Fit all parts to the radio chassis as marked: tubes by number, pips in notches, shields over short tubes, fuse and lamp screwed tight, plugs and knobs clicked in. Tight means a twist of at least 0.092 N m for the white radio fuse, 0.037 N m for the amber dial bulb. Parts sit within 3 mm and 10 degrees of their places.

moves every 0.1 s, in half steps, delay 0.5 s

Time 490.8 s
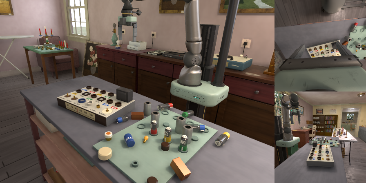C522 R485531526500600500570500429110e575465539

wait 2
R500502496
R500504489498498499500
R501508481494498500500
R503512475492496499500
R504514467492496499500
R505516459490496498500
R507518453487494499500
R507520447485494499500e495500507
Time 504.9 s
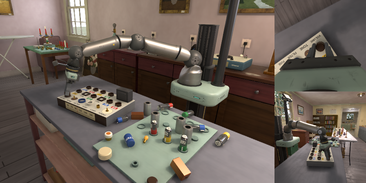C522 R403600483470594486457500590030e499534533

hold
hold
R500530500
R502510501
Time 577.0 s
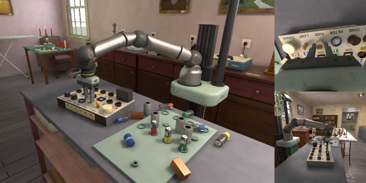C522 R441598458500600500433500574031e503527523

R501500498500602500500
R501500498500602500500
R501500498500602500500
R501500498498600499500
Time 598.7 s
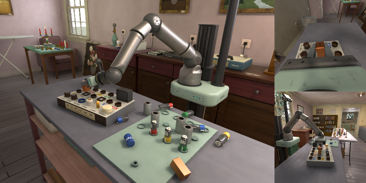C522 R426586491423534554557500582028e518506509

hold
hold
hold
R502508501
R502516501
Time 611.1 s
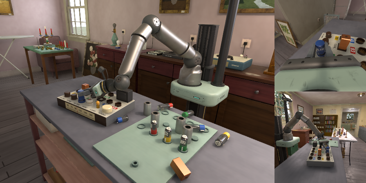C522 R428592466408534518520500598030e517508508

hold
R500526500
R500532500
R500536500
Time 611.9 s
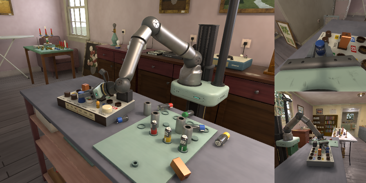C522 R428594467407530519520501598030e517510507

hold
R500518500
R500510500
R502504501
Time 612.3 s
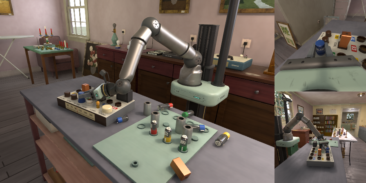C522 R428595466406530519520501598030e516511507

R503500499
hold
R503500499
hold
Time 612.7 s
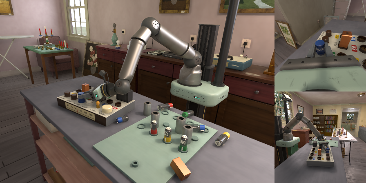C522 R428595466407531519520500598030e516510507

hold
R503500499499500497510
hold
hold
R499500502501500498500
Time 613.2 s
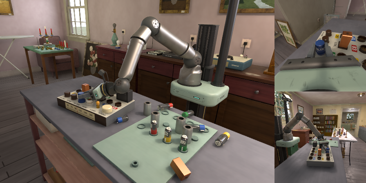C522 R428595467407533518520500598030e517510507

hold
hold
hold
R503470499
R511444494499500497500
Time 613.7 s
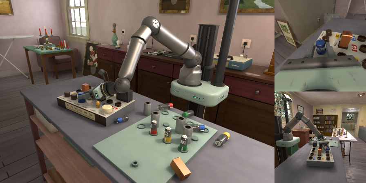C522 R428595466408533518520501598040e517509508

R543450471494502489500
R576474448490506481500
R595494436490508477500
R603508432488508474500e522486483
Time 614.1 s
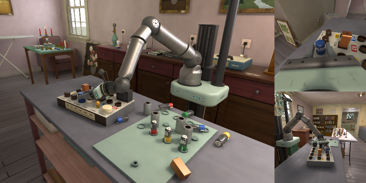C522 R428592466408534518520500598040e518508508

R606514431488510474500e516494480
R607514432489510472500
R608514430489510472500
R606512429488510474500
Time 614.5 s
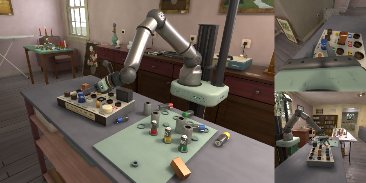C522 R443585457413546519523504597040e525499507

R606514431488512474500
R606512431489512472500e506518468
R606512429489510472500e505522465
R606512431490512475500e509522460
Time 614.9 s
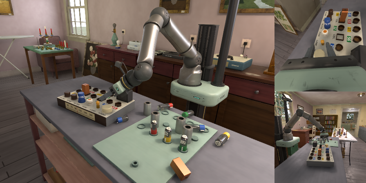C522 R467588441426564520531507595040e529499502

R608510430490512475500e512524457
R608510430491512473500e513528456
R606510431493512474500e515532454
R603510432493512474500
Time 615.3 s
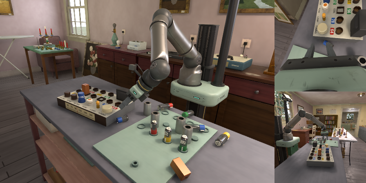C522 R490591426443579519541507591040e531502494

R589508442493510478500
R568504457496508483500
R537502476497504490500
hold
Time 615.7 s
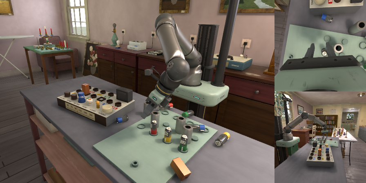C522 R518593408464591518551503586040e534508484

hold
hold
hold
R500514500
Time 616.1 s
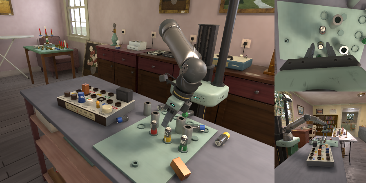C522 R530594401474595518556500583040e538513477

R500528500
R500542500
R500550500
R500542500
R500526500
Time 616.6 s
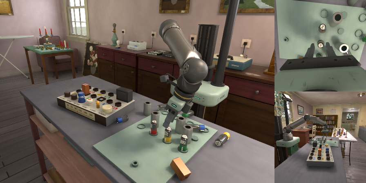C522 R530594401474595517556500583040e537513477

hold
R500504500
R500500500500500500460
hold
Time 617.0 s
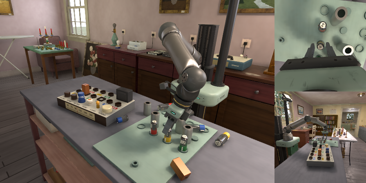C522 R530604401474595518556500583040e536517475

hold
hold
hold
hold
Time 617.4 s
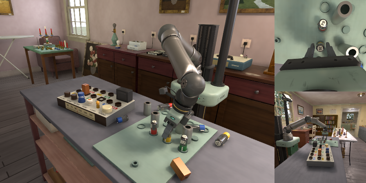C522 R530606401474595517556500583040e536518475

R497470503
R491438507
R477416521e492458538
R459416534500498500500e485454550
R436440555500496500500e476456564
R419470572500496500500e466464573
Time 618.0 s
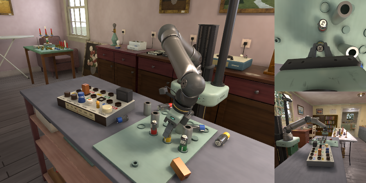C522 R530605401474595518556500583025e536517475

R408486578500496500500
R408488578500496500500
R408488578500496500500
R407488580500496500500
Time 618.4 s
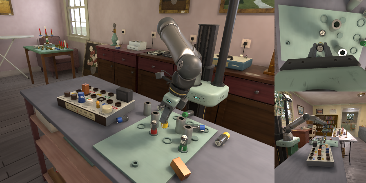C522 R521587409474595516554501584025e533507486

R408488578500496500500e474490569
R408490578500496500500
R407490580502496501500
R410488579502496501500
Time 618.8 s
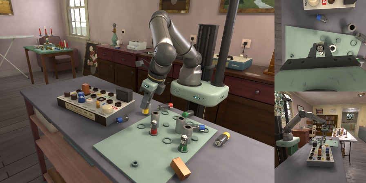C522 R502584424473595516552501585025e526500503

R408488578500496500500
R408488578500496500500e480506557
R408488578499496502500
R408488578499496502500
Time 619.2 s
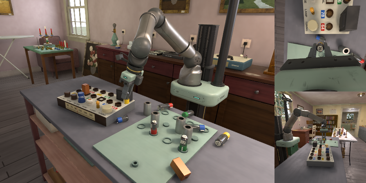C522 R482582442473595515549500587025e522498517

R408488578500496500500
R407490580500496500500
R407492580502496501500
R408492578501494503500e475534533
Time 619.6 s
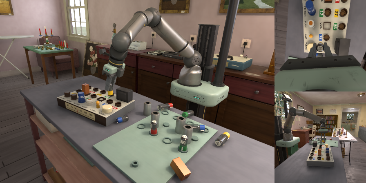C522 R461579459473595514546500589025e518499529

R408496578499494502500
R410502579500496500500
R424522565
R440546550501498503500
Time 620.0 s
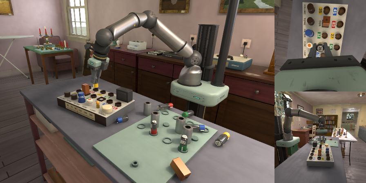C522 R440577477472595513543500590025e514503538

R466558528
R490558509
R500536500500500500500
hold
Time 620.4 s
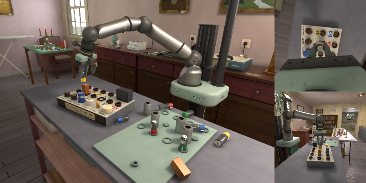C522 R420577494472595512540500592025e507513542

R501500498
hold
R501502498
R501508498
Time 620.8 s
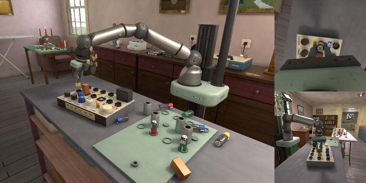C522 R414589499471595512539500592025e504519544

R501514498
R500516500
R500518500
R500520500
R500520500
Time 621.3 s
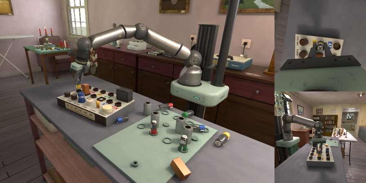C522 R414590499471595512539500592025e504519543

R500512500498498499500
hold
hold
hold
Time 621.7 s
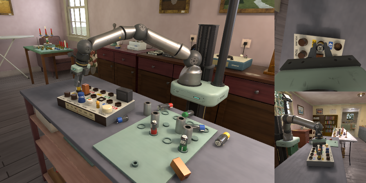C522 R414593499471595512539500592025e504521544

R500518500
R500528500
R500532500501500498500
R501534498
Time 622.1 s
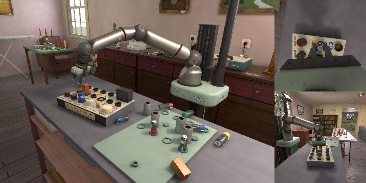C522 R414595499471595512539501592025e503521544

hold
hold
R500522500
R501508498
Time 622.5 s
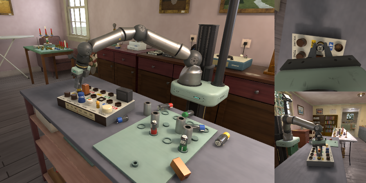C522 R414595499471595512539500592025e503521544

R501502498
R501498498
hold
hold
hold
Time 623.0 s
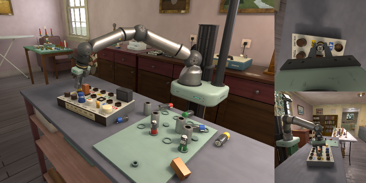C522 R414595499471595512539500592025e503521544

R501498498500500500510
hold
hold
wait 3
R502470501
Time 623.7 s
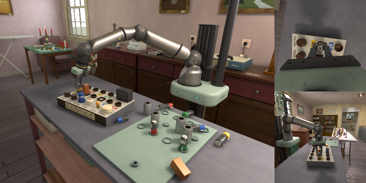C522 R414595499471595512538500592035e504521544

R508442495
R532440472499494497500
R560458444499488497507
R581478428501484498500
R590494421501480498500e523462496
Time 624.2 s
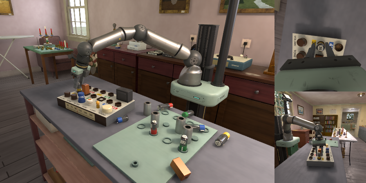C522 R415594499471595512539500592035e504520544

R593506418499480497500e518470492
R593508420499482497500e516474485
R592508417499482497500
R591510419499480497500
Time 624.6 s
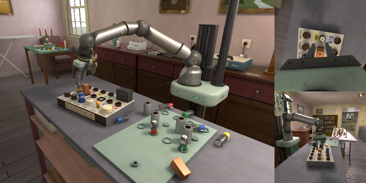C522 R427583489471595509531500595042e509510543

R593512420501480498500
R593512418501480498500
R592510417499482497500e508494462
R591510419498482499500e507498460
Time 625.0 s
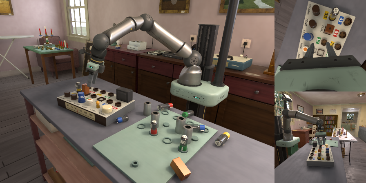C522 R445584473471596505518500598042e513504540

R591510419500480500500e509498454
R591510419500480500500e511500449
R593510418498482499500e512504447
R593510418498482499500e511508442
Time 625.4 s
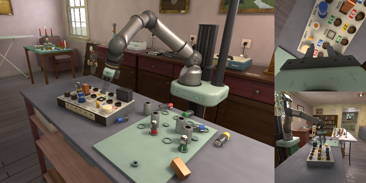C522 R465586455472596501503500600042e516501531

R593510420500480500500
R591510419500480500500
R591508419500482500500
R591508419499482502500
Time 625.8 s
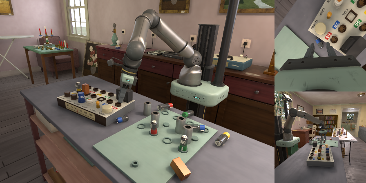C522 R489589434472596496487500599042e519501520

R593508418499480502500e522522431
R593510418499480502500e523530429
R588508420497482501500
R587508424497482501500
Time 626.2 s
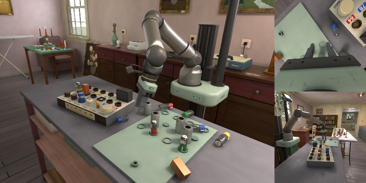C522 R507591418473596492474500597042e523503506

R574506436499484502500
R555506451500488500500
R530502473500494500500
hold
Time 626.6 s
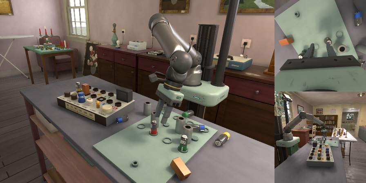C522 R527593400473595488460500592042e529508490

hold
hold
R500512500
R497528501
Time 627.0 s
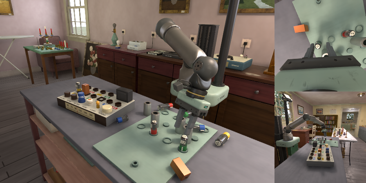C522 R542594387474595485451500587042e535512480

R498544499
R500550500
R502542501
R500524500
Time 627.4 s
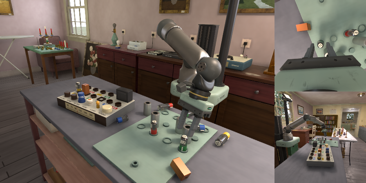C522 R542594387473595485451500587042e535513480

R500512500
hold
hold
R500498500500500500460
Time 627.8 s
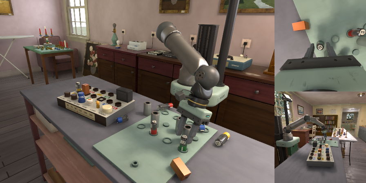C522 R542604387473595485451500587042e534517477

hold
hold
hold
hold
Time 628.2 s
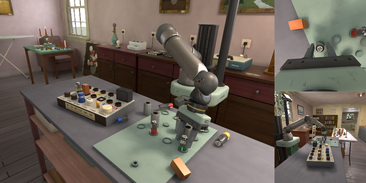C522 R542606387473595485451500587042e534517477

hold
R499470504
R490442509e495474524
R466434532e480464546
R441440554e470456568
R424448569500502500500e467454580
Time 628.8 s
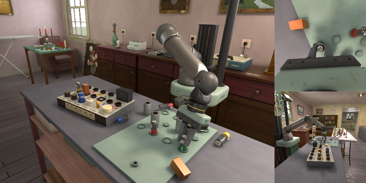C522 R542606387473595485451500587025e534517477

R418460576500502500500e468460584
R414476579500502500500e468470584
R411488582500502500500e469478582
R409496581e471484581
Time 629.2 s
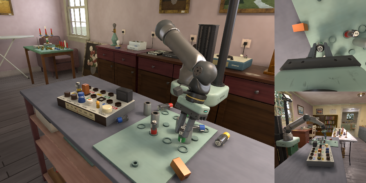C522 R537594392473595485451500587025e530509487

R411496582500502500500e476488579
R410496583500504500500
R410496583
R411498582501502498500
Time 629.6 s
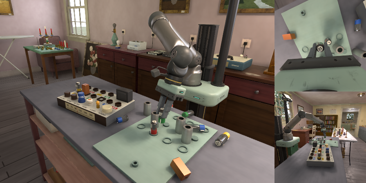C522 R518587409473595485452500588025e523502506

R411496582502502501500e484504571
R409496581502502501500
R408498583500504500500
R411502582
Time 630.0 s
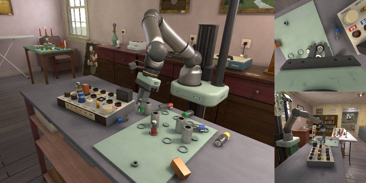C522 R498586427473595485453501589025e519499523

R411504582500502500500
R409506581e485526556
R411508582500502500500e484530554
R414510580e487528546
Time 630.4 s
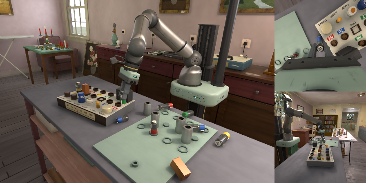C522 R478585446473595486455500589025e516501539

R421510573501502503500e488528538
R434512560501504503500e489526528
R451512545e491520518
R474506524e495510509
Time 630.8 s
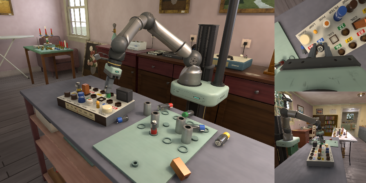C522 R458586464473595486456501590025e512506551

R493502508500500500500e499502504
hold
R500500500
R500500500
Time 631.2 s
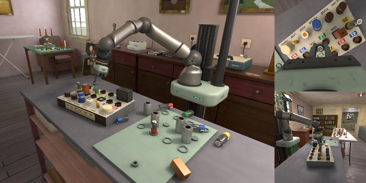C522 R442589479472595487458500591025e510512558

R501508498
R501516498
R500516500
R500516500
